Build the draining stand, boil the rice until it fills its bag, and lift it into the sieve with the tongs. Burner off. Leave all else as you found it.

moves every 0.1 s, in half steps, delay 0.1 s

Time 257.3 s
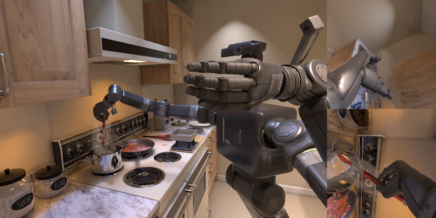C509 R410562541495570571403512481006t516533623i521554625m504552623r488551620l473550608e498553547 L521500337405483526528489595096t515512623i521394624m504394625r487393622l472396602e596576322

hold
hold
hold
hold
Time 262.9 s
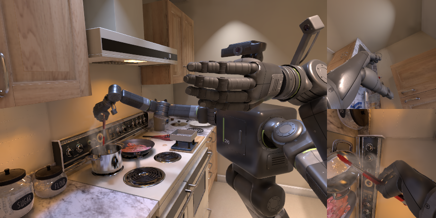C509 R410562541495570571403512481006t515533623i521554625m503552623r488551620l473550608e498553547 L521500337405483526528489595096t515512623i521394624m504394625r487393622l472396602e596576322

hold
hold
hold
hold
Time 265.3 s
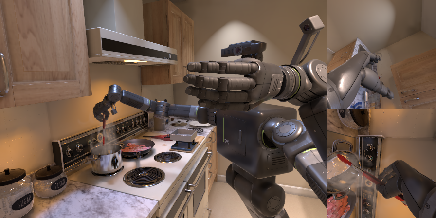C509 R410562541495570571403512481006t515533623i521554625m503552623r488551620l473550608e498553547 L521500337405483526528489595096t515512623i521394624m504394625r487393622l472396602e596576322

hold
hold
hold
hold
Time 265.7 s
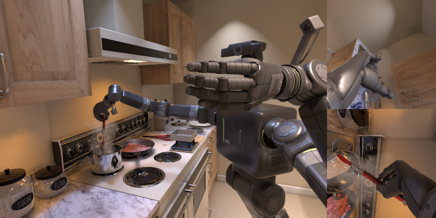C509 R410562541495570571403512481006t515533623i521554625m503552623r488551620l473550608e498553547 L521500337405483526528489595096t515512623i521394624m504394625r487393622l472396602e596576322

hold
hold
hold
hold
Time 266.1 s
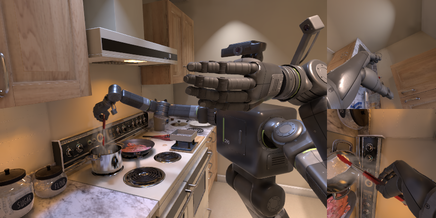C509 R410562541495570571403512481006t515533623i521554625m503552623r488551620l473550608e498553547 L521500337405483526528489595096t515512623i521394624m504394625r487393622l472396602e596576322

hold
hold
hold
hold
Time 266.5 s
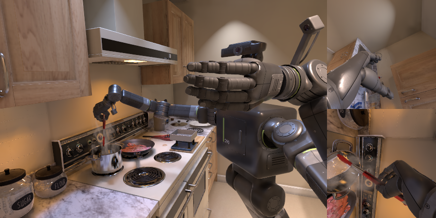C509 R410562541495570571403512481006t515533623i521554625m503552623r488551620l473550608e498553547 L521500337405483526528489595096t515512623i521394624m504394625r487393622l472396602e596576322

hold
hold
hold
hold
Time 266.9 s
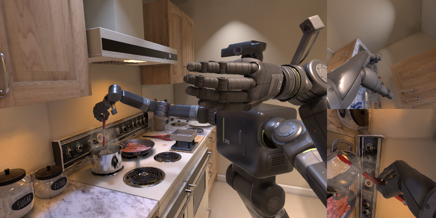C509 R410562541495570571403512481006t515533623i521554625m503552623r488551620l473550608e498553547 L521500337405483526528489595096t515512623i521394624m504394625r487393622l472396602e596576322

hold
hold
hold
hold
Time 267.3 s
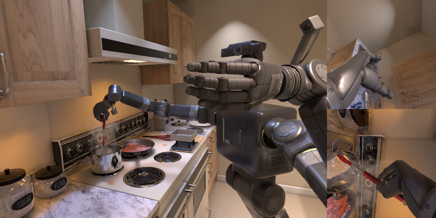C509 R410562541495570571403512481006t515533623i521554625m503552623r488551620l473550608e498553547 L521500337405483526528489595096t515512623i521394624m504394625r487393622l472396602e596576322

hold
hold
hold
hold
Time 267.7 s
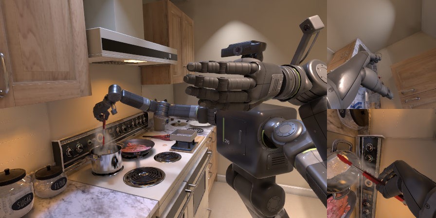C509 R410562541495570571403512481006t515533623i521554625m503552623r488551620l473550608e498553547 L521500337405483526528489595096t515512623i521394624m504394625r487393622l472396602e596576322

hold
hold
hold
hold
